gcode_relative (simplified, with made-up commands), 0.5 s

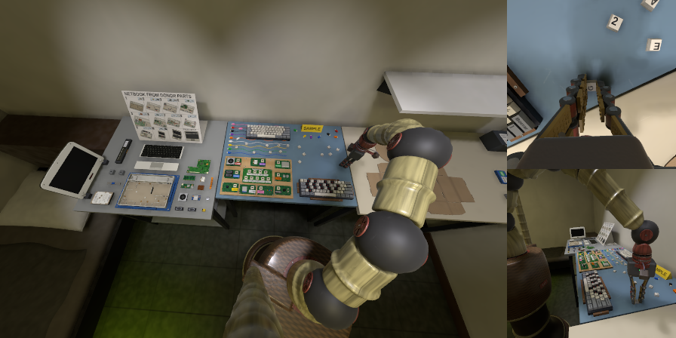R 715 -42 25, 0 0 -100, 100 -4 0, 14. Base. Camera 37 220 920, 40 21 -90, 46 -89 0

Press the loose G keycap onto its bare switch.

G91 G1 X-0.2 Y0.0 Z15.8 A0.0 B0.1 C-1.5 S9.8
